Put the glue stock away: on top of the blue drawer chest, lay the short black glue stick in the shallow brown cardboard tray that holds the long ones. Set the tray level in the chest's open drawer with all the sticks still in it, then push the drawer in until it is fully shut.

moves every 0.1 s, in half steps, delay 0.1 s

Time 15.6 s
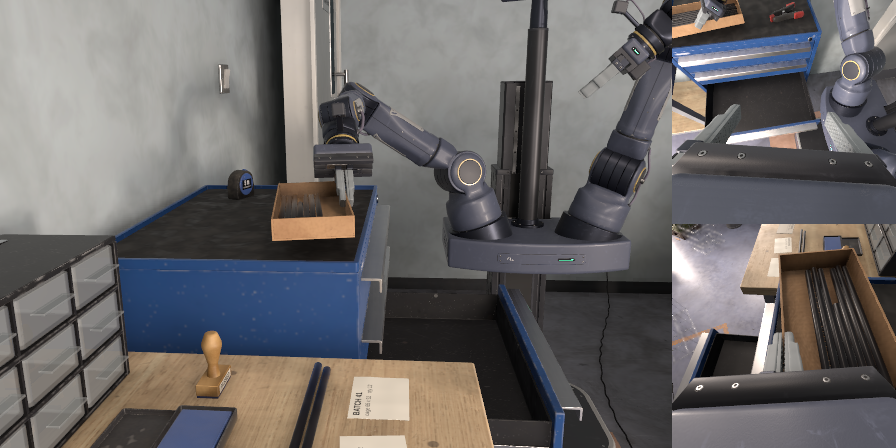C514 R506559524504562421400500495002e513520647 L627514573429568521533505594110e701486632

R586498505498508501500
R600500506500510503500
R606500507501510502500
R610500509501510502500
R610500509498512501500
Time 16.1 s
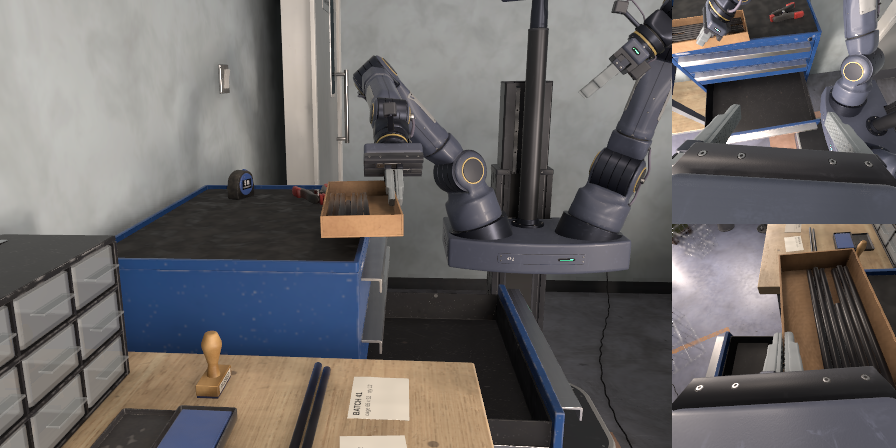C514 R530559525497562421400500503002e526505647 L627514573429568521533505594110e701486632

R610500509498512501500
R610502509500512500500
R607512508500512500500
R604522508500514500500
R599542507498514501500
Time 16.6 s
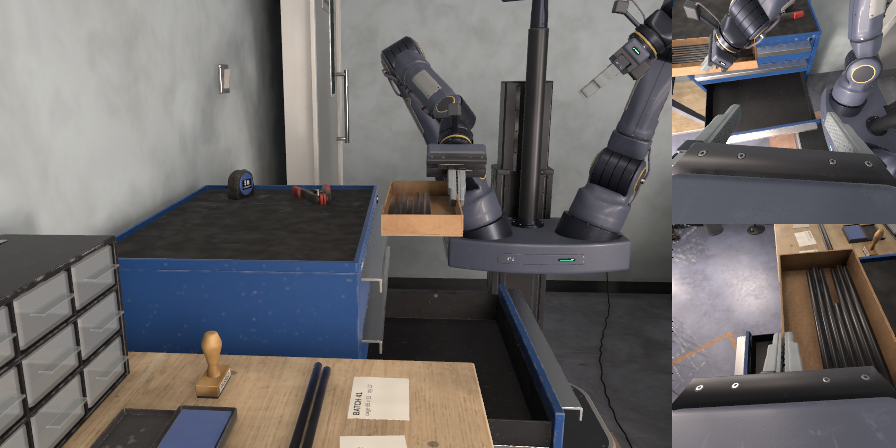C514 R558560526488562422401499514002e542494642 L627514573429568521533505594110e701486632

R585562506498512501500
R559584506
R539598507
R518608506e485546427
R500606503
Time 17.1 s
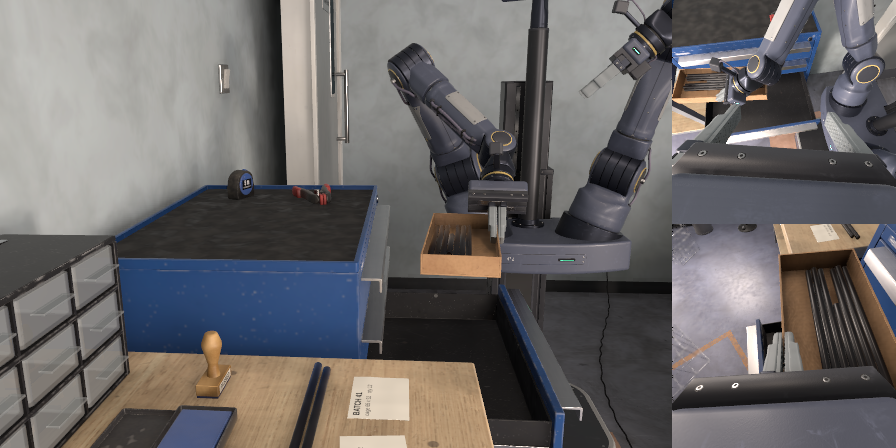C514 R575580527483561423402499521002e545499625 L627514573429567521533505594110e701486632

R488612504
R485610504
R483610504
R484608503
R484610503
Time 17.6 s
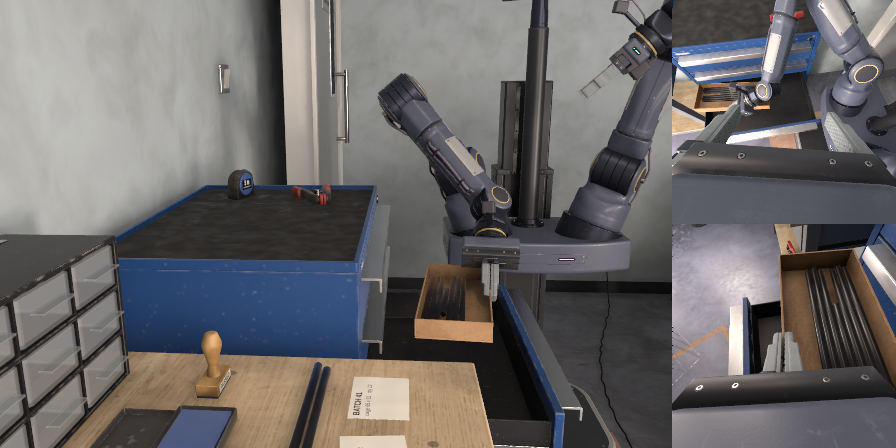C514 R572609528483561423402499521002e539516608 L627514573429567521533505594110e701486632

R487610503
R491608502
R495606504
R498600504
R500588503
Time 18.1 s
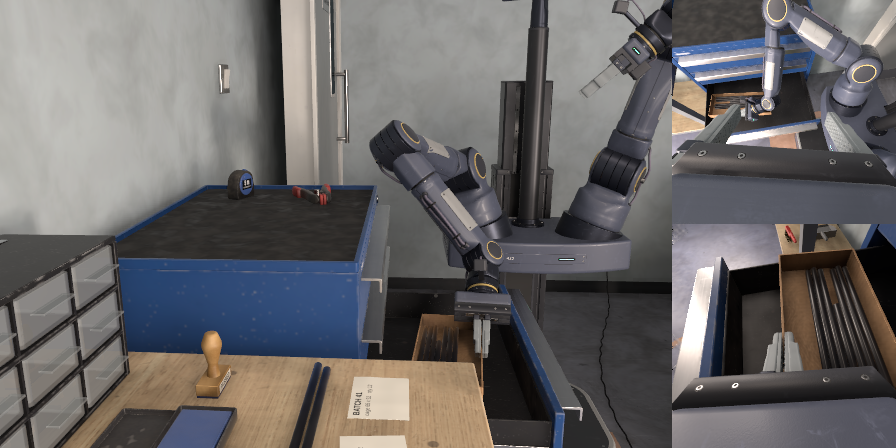C514 R569638528483561423402499521002e533541596 L627514573429567521533505594110e701486632

R498566501
R498546501
R500530503
R501524502500502500526
R500512500
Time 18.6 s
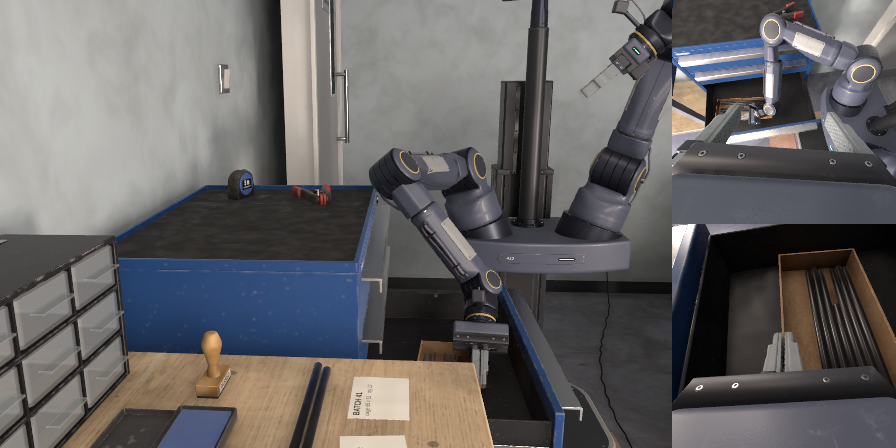C514 R569653528483561423402500521002e533556593 L627514573429567521533505594110e701486632

R501504502500500500500
hold
hold
hold
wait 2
R500482500 L500518500500500500495
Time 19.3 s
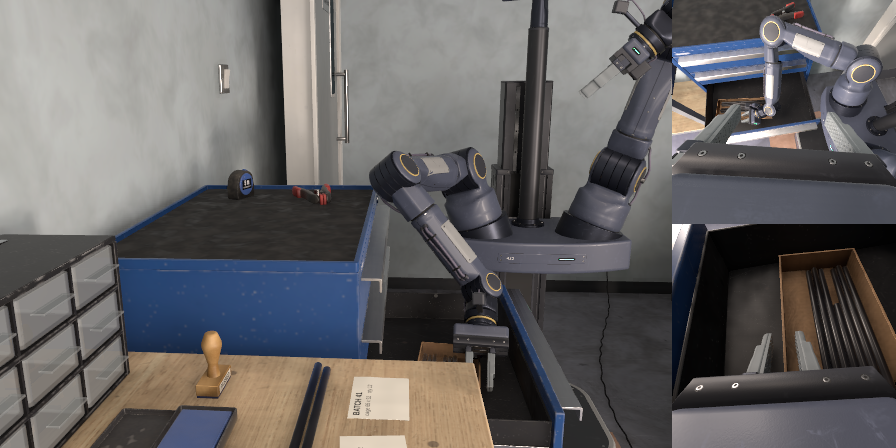C514 R569654528483561423402500521028e533558592 L627514573429567521533505594110e701486632

R500460500 L499540496501498502484
R500432500 L497566490501496502500
R500414503 L497584487501496502479
R500398503 L497598484501496502500
R501390502 L498606481501494502488
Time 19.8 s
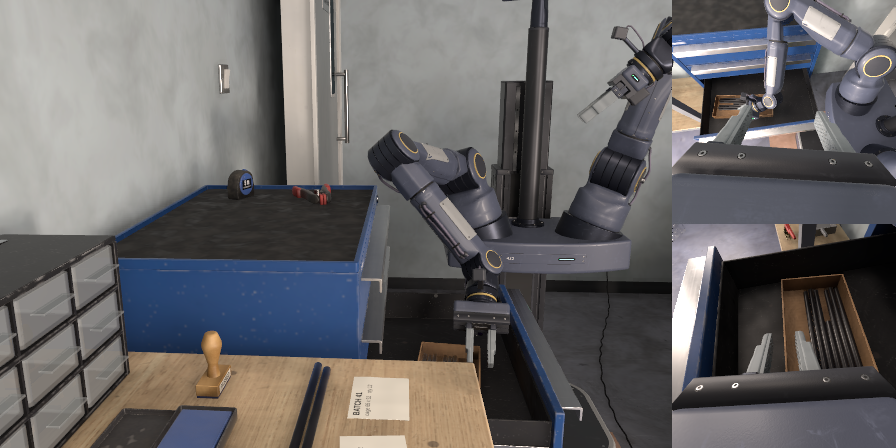C514 R569638528483561423402500521028e532546595 L626529571428566520531505595081e701486631

R501392502e517396540 L498608481500494503500
R500388500 L500610482500496503489
R501390502 L503606482501496502500
R501388502 L502608480503494503488
R501392502 L502606480
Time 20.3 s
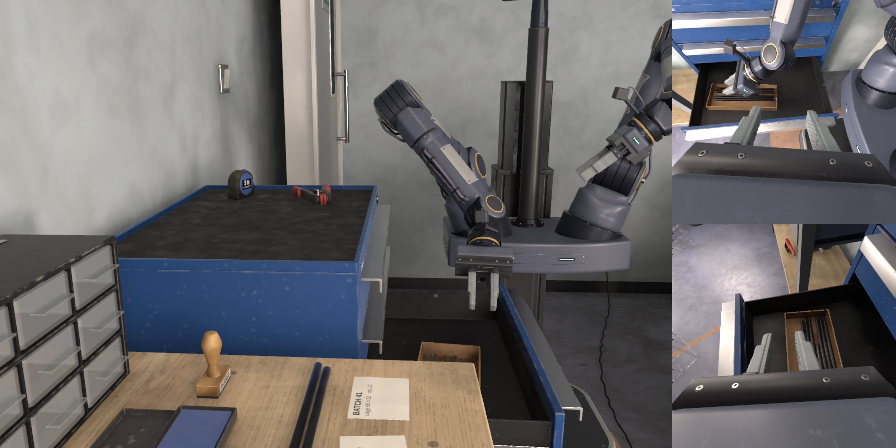C514 R569608528483561423402500521028e536519607 L626557565426564518527504596051e698488622

R500390500 L502608480501496502489
R498390501 L500606482501494502500
R494390502 L500608482501494502487
R481394505 L499606480501496502500
R467398504 L498608481501496502488
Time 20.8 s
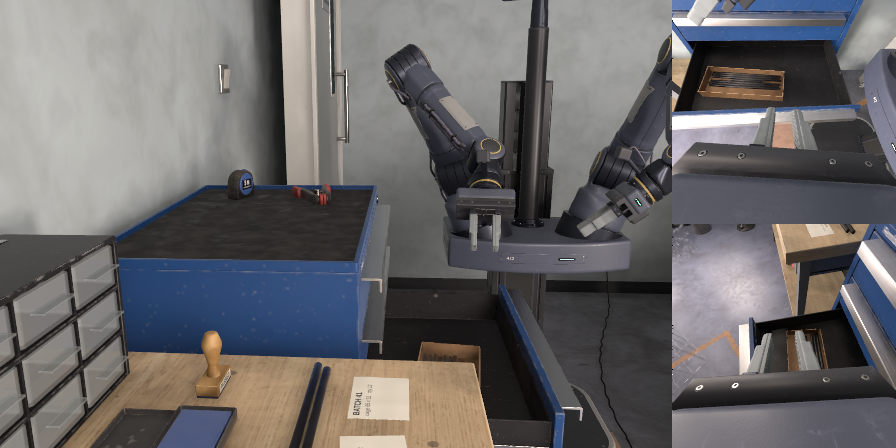C514 R568579528483561423402500521028e544500626 L626586560424563516522503597022e694495605

R454414507 L498606481500494503500
R444430507 L495610481500494503491
R449456508 L492606481501494502500e489570432
R461474506 L489608483503494503500e488576435
R480490504 L483606485503492503500
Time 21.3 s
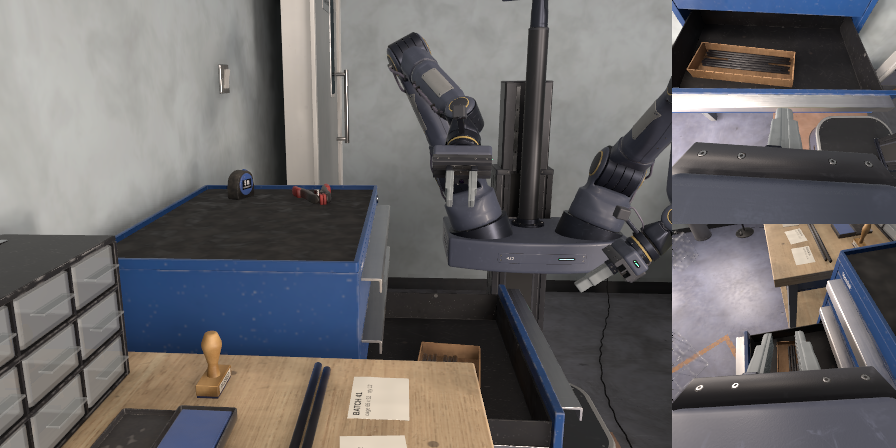C514 R556560530483561423402500521028e546492643 L624614554422561514518501598000e692511586

L479606486501492504500
L471596490500492503500
R500502503 L467584494501494502500
L467562498501494502500
L477538500500496503500
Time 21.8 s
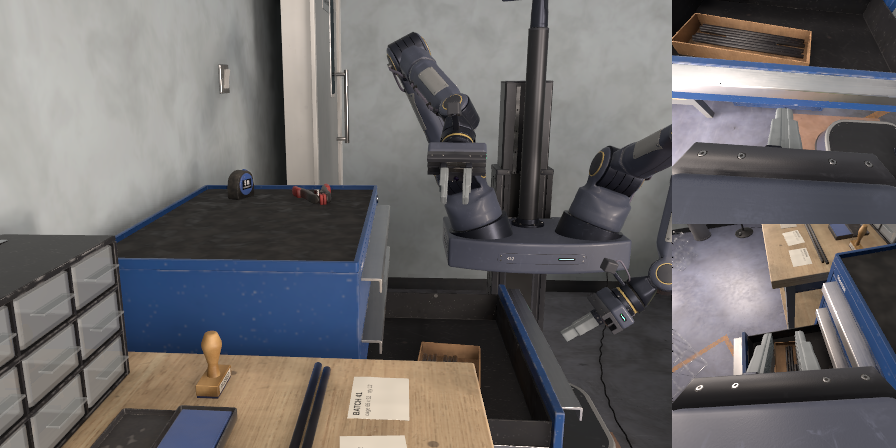C514 R554559530483561423402500521028e546492644 L617639551419558510512500599000e689533572

L488518502
hold
hold
hold
L488500502
L474500503502498499500
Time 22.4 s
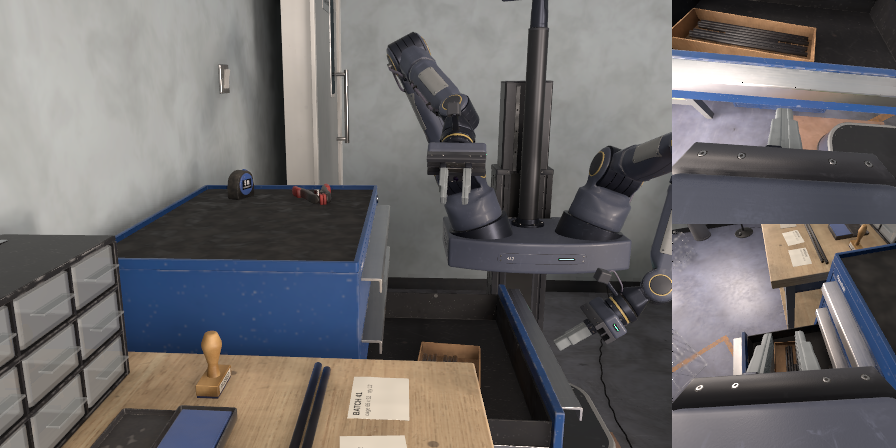C514 R554559530483561423402500521028e546492644 L614642551418557509511500599000e688539570

L461500506
L454500507
L444502507
L425502509
L408500510
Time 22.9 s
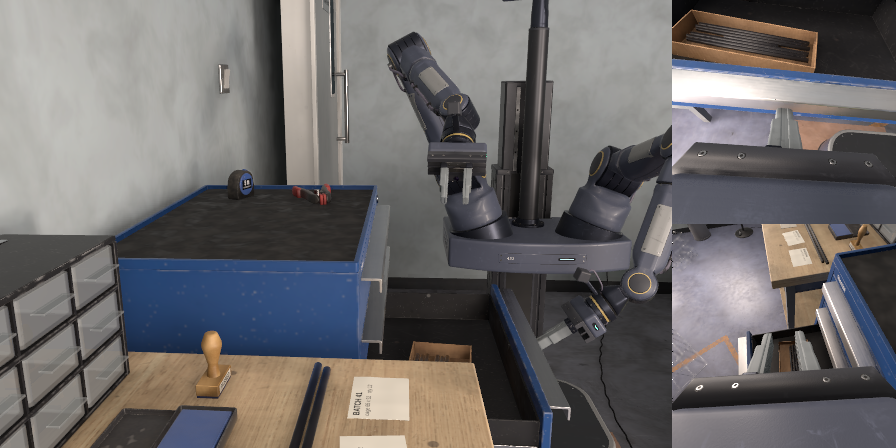C514 R555559530483561423402500521028e546492644 L603642553419558508510500599000e683540569

L396500512
L389500513
R501500502 L394500512e424516508
L396500512e420516513
L392500513
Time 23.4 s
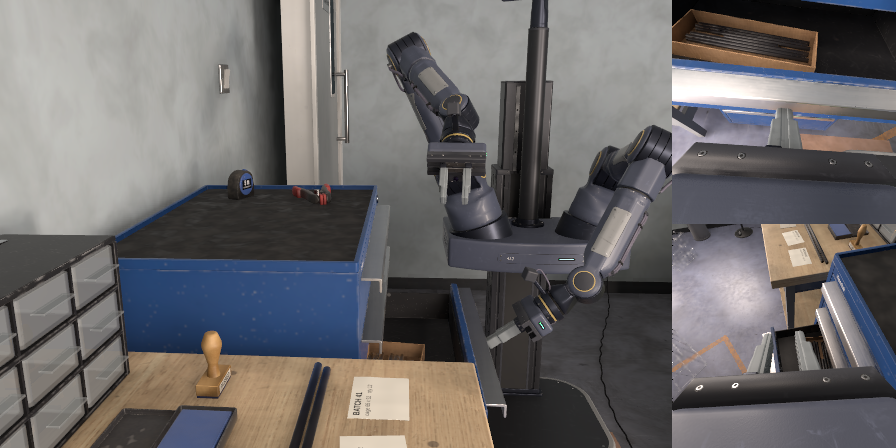C514 R555559530483561423402500521028e546492644 L576642555419558509510500599000e666544570

L394500512
L394500512
L395500511
L398500511
L409500509
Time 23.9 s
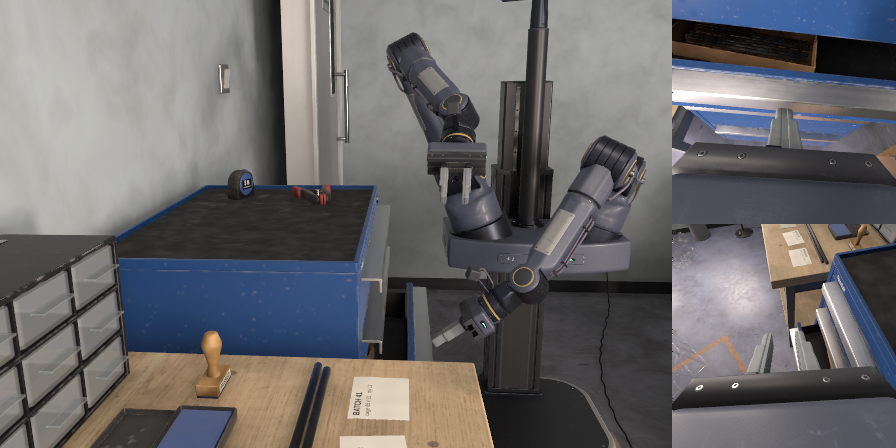C514 R554559530483561423402500521028e546492644 L548642558419558509510499599000e644549576

L421500510
L441500507
L455502505
L470502504
L478502502
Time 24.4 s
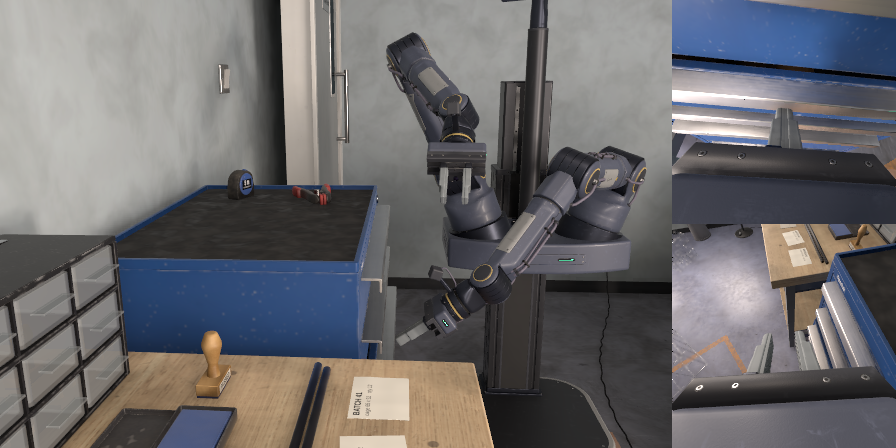C514 R554559530483561423402500521028e546492644 L531642560419558509510499599000e629556585

L486500501
L487500503
L493500503
hold
L498500501
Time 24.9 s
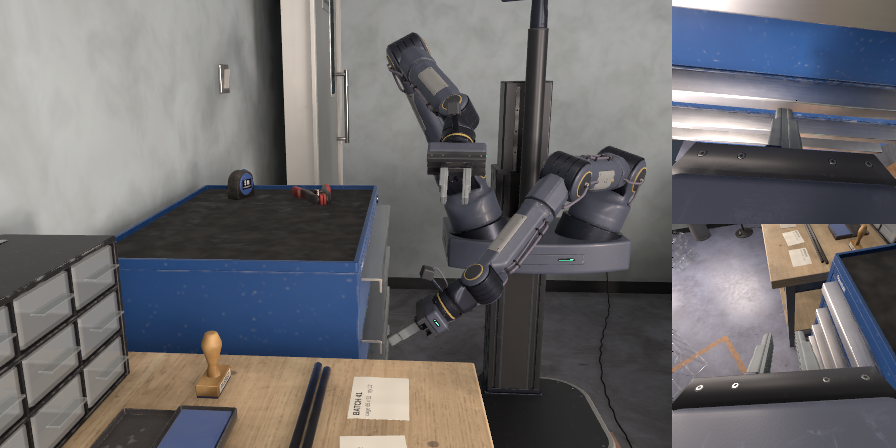C514 R555559530483561423402500521028e546492644 L527642561419558509510500599000e626558587

hold
L501500502
L516498500
L536494497500500500524
L561482492
L579470493500500500540e562442465
L583462494500500500540e564436471
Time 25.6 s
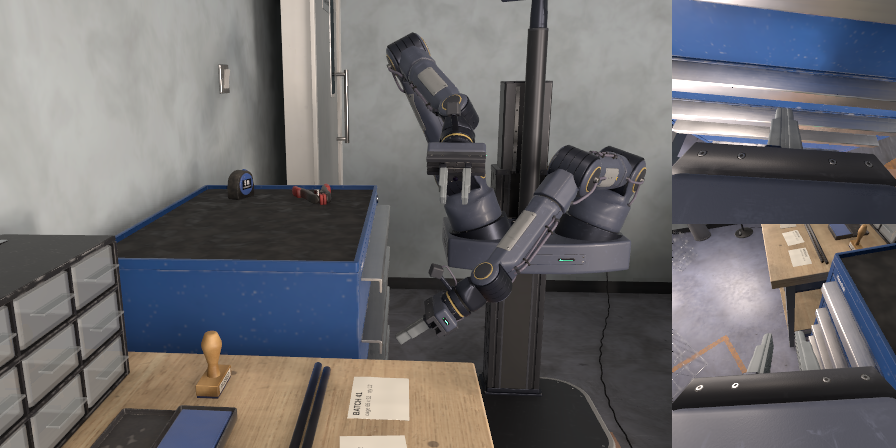C514 R554559530483561423402500521028e546492644 L534640560419558508510500599005e632553583

L577460494500500500540e560440479
L559468496500502500537e547456488
L542478497e531470493
L521490501e516484497
L508496501e504494499
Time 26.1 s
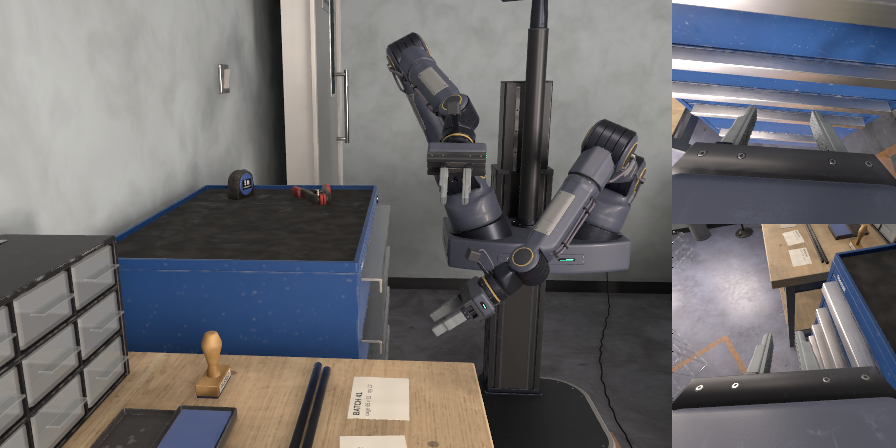C514 R554559530483561423402500521028e546492644 L551632558419558509511500599070e645540578

hold
hold
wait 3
L501502504
hold
L501502502
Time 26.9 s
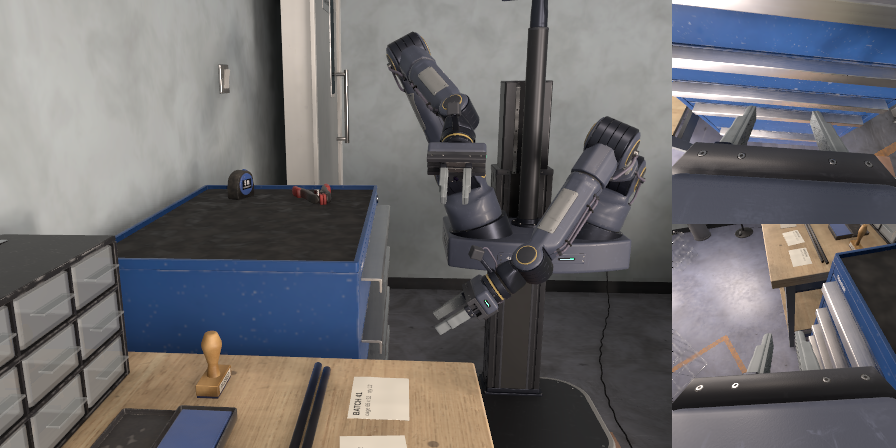C514 R555559530483561423402500521028e546491644 L552631558419558509511500599070e646540578

hold
hold
hold
hold
hold
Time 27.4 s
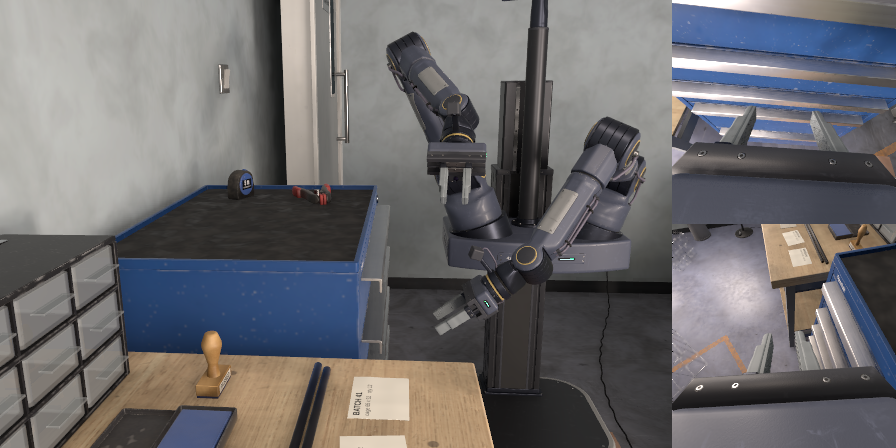C514 R554559530483561423402500521028e546491644 L552631558419558509511500599070e646540578

hold
hold
hold
hold
hold
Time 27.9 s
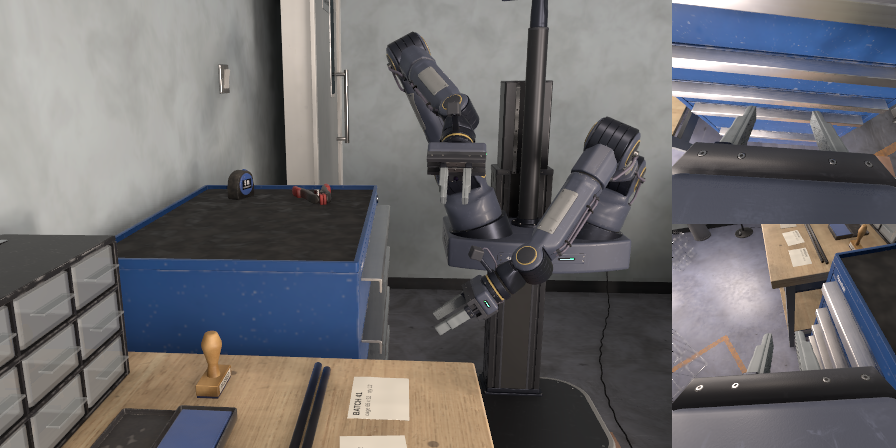C514 R554559530483561423402500521028e546491644 L552631558419558509511500599070e646540578

done
